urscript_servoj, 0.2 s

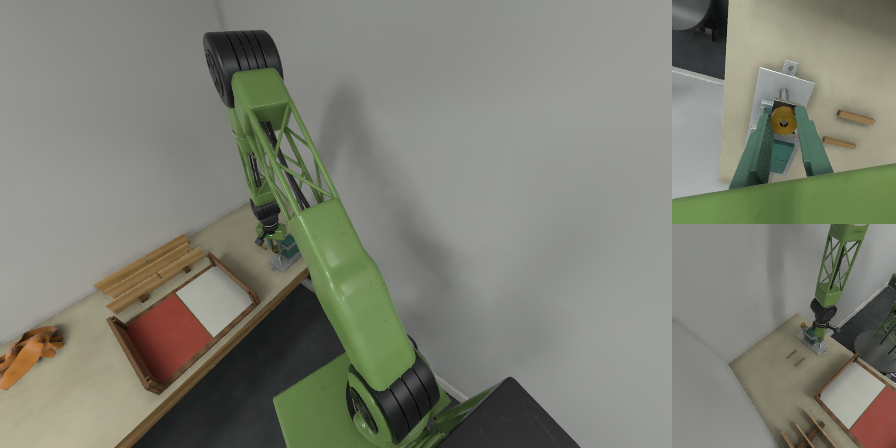R joints -4 45 123 1 12 -140, 719 50 104, 0 0 -100, 60 80 0, 27. Torso joints 816. Camera 12 154 882, 63 -36 -69, -50 -87 0
servoj([-0.0748, 0.7924, 2.1481, 0.0210, 0.2016, -2.4391])
rq_move(189)
set_torso([0.816])

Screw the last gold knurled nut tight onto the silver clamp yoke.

servoj([-0.0748, 0.7923, 2.1490, 0.0214, 0.1995, -2.0858])
rq_move(213)
